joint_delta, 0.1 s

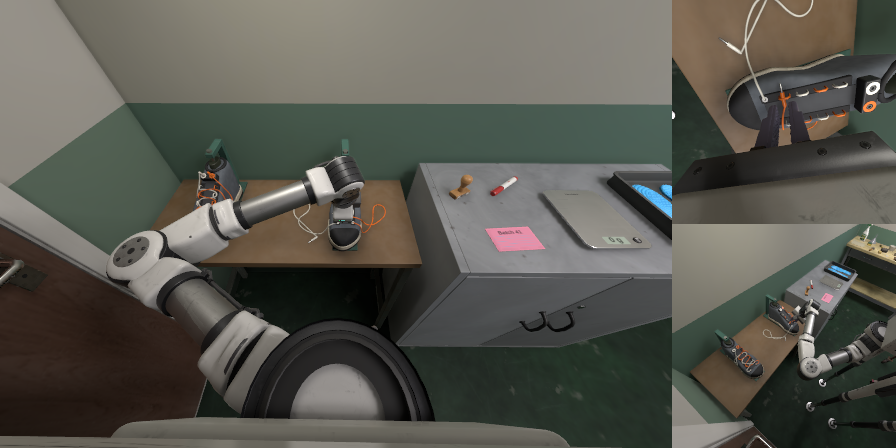R joints -64 85 83 132 113 88 -157, 691 -8 122, 44 0 -90, 90 1 44, 15. Torso joints 616. Base. Camera 246 1 602, 63 1 -77, 1 -100 0

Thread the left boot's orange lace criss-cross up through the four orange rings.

R490498501500500496510500 B500500500
